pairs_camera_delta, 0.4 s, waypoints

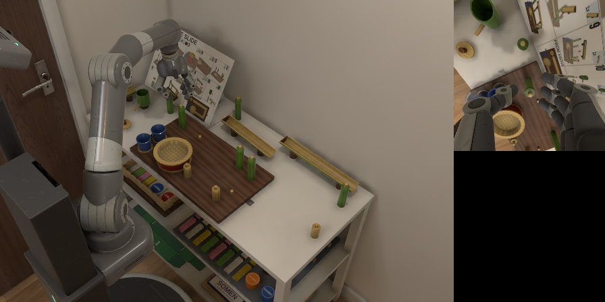R -196 -228 1902, 5 65 76, 95 -27 17, 43, tips 0 -35 176, 30 31 178, 0 32 178, -30 32 178. Base. Camera 1371, 0 -70 -71

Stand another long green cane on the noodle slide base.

position x=-43 y=-43 z=+67 rotation rx=+7.1 ry=+7.3 rz=+7.9 grip=+1 thumb thumb_x=+0 thumb_y=+0 thumb_z=+0 index index_x=+0 index_y=+1 index_z=+0 middle middle_x=+0 middle_y=+0 middle_z=+0 ring ring_x=+0 ring_y=+0 ring_z=+0 | base forward=+0 left=+0 turn_left=+0.0
